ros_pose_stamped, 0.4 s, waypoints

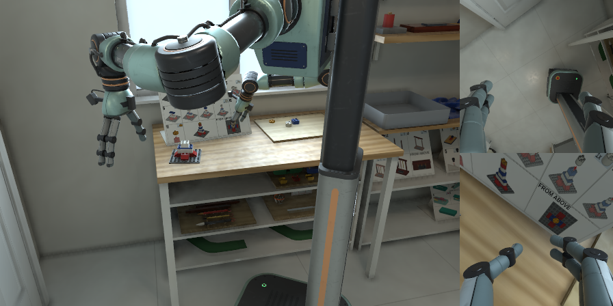R 392 -436 106, 38 -29 -88, -19 -95 23, 41, tips 0 -29 146, 12 28 146, -12 28 147. L 367 396 336, 0 0 -100, 0 -100 0, 126, tips 0 75 145, 12 -74 147, -12 -74 147. Base. Camera -182 1078 717, 34 -84 -43, -93 -37 -1
right_pose: {position: {x: 0.3923, y: -0.4358, z: 0.1058}, orientation: {x: 0.967, y: -0.071, z: 0.204, w: 0.136}}
right_gripper: {position: 0.0408}
right_thumb: {thumb_x: 0.0000, thumb_y: -0.0294, thumb_z: 0.1456}
right_index: {index_x: 0.0115, index_y: 0.0285, index_z: 0.1465}
right_middle: {middle_x: -0.0115, middle_y: 0.0285, middle_z: 0.1465}
left_pose: {position: {x: 0.3675, y: 0.3956, z: 0.3357}, orientation: {x: 1.000, y: 0.000, z: -0.001, w: 0.001}}
left_gripper: {position: 0.1261}
left_thumb: {thumb_x: 0.0000, thumb_y: 0.0751, thumb_z: 0.1454}
left_index: {index_x: 0.0115, index_y: -0.0741, index_z: 0.1465}
left_middle: {middle_x: -0.0115, middle_y: -0.0741, middle_z: 0.1465}
base: {forward: 0.0000, left: 0.0000, turn_left: 0.000}

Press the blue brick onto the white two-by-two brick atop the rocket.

right_pose: {position: {x: 0.3085, y: -0.5623, z: 0.0976}, orientation: {x: 0.947, y: -0.215, z: 0.207, w: 0.118}}
right_gripper: {position: 0.0406}
right_thumb: {thumb_x: 0.0000, thumb_y: -0.0294, thumb_z: 0.1457}
right_index: {index_x: 0.0115, index_y: 0.0280, index_z: 0.1465}
right_middle: {middle_x: -0.0115, middle_y: 0.0280, middle_z: 0.1465}
left_pose: {position: {x: 0.3675, y: 0.3955, z: 0.3358}, orientation: {x: 1.000, y: 0.000, z: -0.001, w: 0.000}}
